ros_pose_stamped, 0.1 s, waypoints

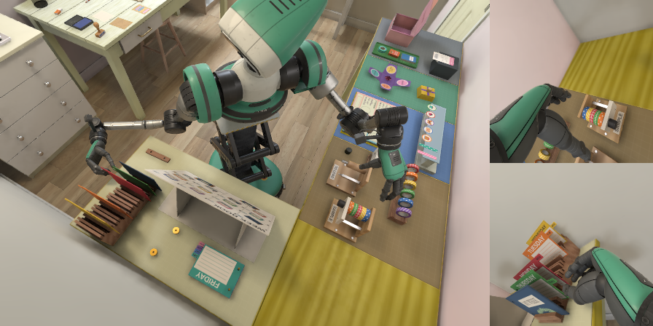R 60 -610 864, 84 54 -10, 54 -84 2, 11, tips 15 34 125, 21 60 125, 4 60 125, -13 60 122, -27 61 109. L 540 203 1055, 0 0 -100, -100 0 0, 96, tips 15 12 123, 21 -106 124, 4 -106 125, -13 -107 122, -28 -104 102. Base. Camera 673 -336 1739, -44 23 -87, 39 92 5
right_pose: {position: {x: 0.0600, y: -0.6103, z: 0.8640}, orientation: {x: -0.710, y: -0.216, z: -0.645, w: 0.182}}
right_gripper: {position: 0.0106}
right_thumb: {thumb_x: 0.0147, thumb_y: 0.0342, thumb_z: 0.1246}
right_index: {index_x: 0.0210, index_y: 0.0599, index_z: 0.1254}
right_middle: {middle_x: 0.0041, middle_y: 0.0597, middle_z: 0.1250}
right_ring: {ring_x: -0.0127, ring_y: 0.0597, ring_z: 0.1217}
right_little: {little_x: -0.0273, little_y: 0.0615, little_z: 0.1087}
left_pose: {position: {x: 0.5399, y: 0.2034, z: 1.0547}, orientation: {x: -0.707, y: 0.707, z: 0.001, w: 0.000}}
left_gripper: {position: 0.0960}
left_thumb: {thumb_x: 0.0150, thumb_y: 0.0120, thumb_z: 0.1231}
left_index: {index_x: 0.0211, index_y: -0.1057, index_z: 0.1242}
left_middle: {middle_x: 0.0039, middle_y: -0.1062, middle_z: 0.1253}
left_ring: {ring_x: -0.0126, ring_y: -0.1069, ring_z: 0.1215}
left_little: {little_x: -0.0282, little_y: -0.1044, little_z: 0.1022}
base: {forward: 0.0000, left: 0.0000, turn_left: 0.000}

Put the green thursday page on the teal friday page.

right_pose: {position: {x: 0.0635, y: -0.6066, z: 0.8593}, orientation: {x: -0.712, y: -0.215, z: -0.643, w: 0.183}}
right_gripper: {position: 0.0095}
right_thumb: {thumb_x: 0.0146, thumb_y: 0.0342, thumb_z: 0.1246}
right_index: {index_x: 0.0217, index_y: 0.0607, index_z: 0.1254}
right_middle: {middle_x: 0.0041, middle_y: 0.0596, middle_z: 0.1249}
right_ring: {ring_x: -0.0126, ring_y: 0.0592, ring_z: 0.1208}
right_little: {little_x: -0.0279, little_y: 0.0614, little_z: 0.1087}
left_pose: {position: {x: 0.5404, y: 0.2032, z: 1.0545}, orientation: {x: -0.707, y: 0.707, z: 0.000, w: 0.000}}
base: {forward: 0.0003, left: -0.0001, turn_left: 0.000}
